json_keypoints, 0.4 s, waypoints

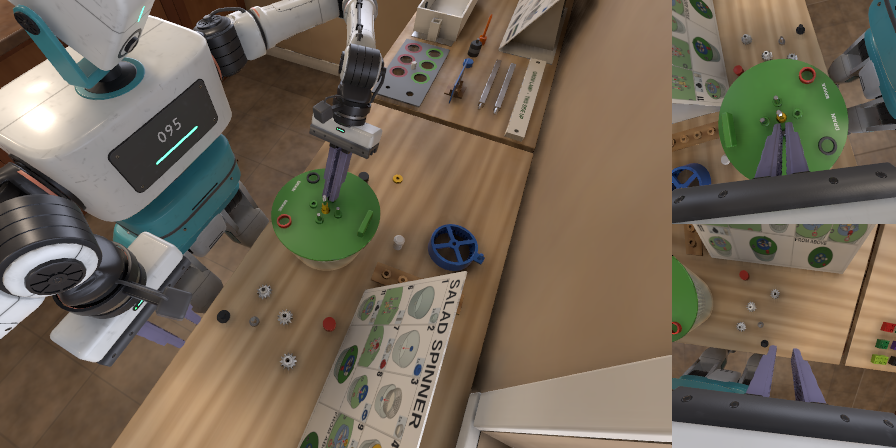R 340 -231 263, 0 0 -100, 5 -100 0, 25. L 368 141 162, -1 -41 -91, -100 3 0, 7. Base. Camera 594 -219 745, -26 44 -86, 87 49 -1
{"right": {"points": [340.2, -230.5, 382.9, 338.8, -208.0, 262.9, 341.3, -253.2, 262.9]}, "left": {"points": [369.6, 189.7, 271.2, 354.6, 141.5, 161.5, 381.1, 140.6, 161.5]}, "base": [0.0, 0.0, 0.000]}

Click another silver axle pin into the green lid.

{"right": {"points": [340.6, -230.5, 382.7, 339.2, -208.0, 262.6, 341.6, -253.2, 262.7]}, "left": {"points": [369.8, 189.3, 265.3, 357.9, 141.3, 155.6, 377.9, 140.6, 155.5]}, "base": [-0.2, 0.0, 0.000]}
